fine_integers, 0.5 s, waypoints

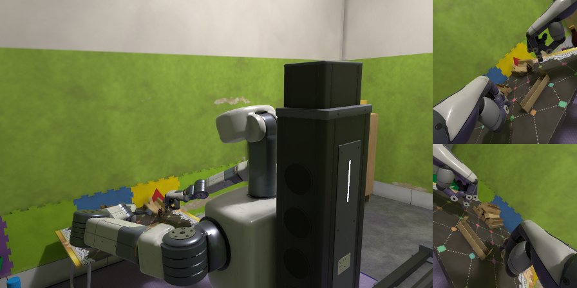R 800 -127 374, 41 24 -88, 77 43 47, 0, tips 21 44 80, 17 46 124, 6 44 74, -10 40 66, -22 39 59. L 794 48 367, 41 -23 -88, -77 43 -47, 0, tips 21 -44 80, 17 -48 125, 6 -43 75, -10 -40 66, -22 -39 60. Base. Camera -452 537 966, 77 -61 -19, -62 -78 -3
80021,-12729,37376,14290,24513,6225,0,2106,4412,8031,1742,4644,12407,619,4369,7438,-1006,4004,6617,-2234,3854,5934,79446,4792,36742,-14273,24463,-6095,0,2110,-4419,8026,1715,-4794,12458,587,-4334,7479,-990,-4029,6635,-2212,-3884,5984,0,0,0

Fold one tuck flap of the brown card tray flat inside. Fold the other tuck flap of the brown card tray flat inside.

80621,-11922,34214,14712,24222,6185,0,2165,4498,8050,1706,4720,12466,655,4392,7398,-1004,4004,6608,-2231,3855,5925,80036,3502,34211,-14266,24455,-6090,0,2117,-4385,8072,1673,-4776,12468,591,-4360,7501,-1014,-3968,6693,-2199,-3880,6014,0,-22,-1
